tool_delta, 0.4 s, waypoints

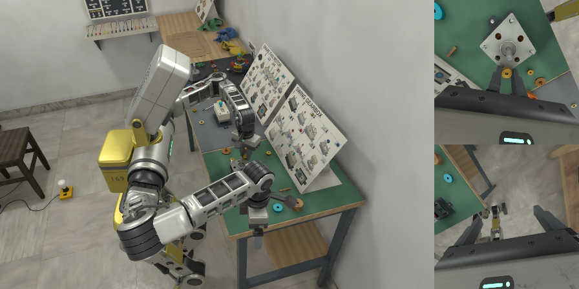R 69 763 497, 0 100 0, 0 0 -100, 110. L 74 926 946, 0 100 0, -79 0 61, 21. Base. Camera 1055, -3 67 74, 100 5 0

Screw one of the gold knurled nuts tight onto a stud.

R500500500 L500500501500500603479 B500500500
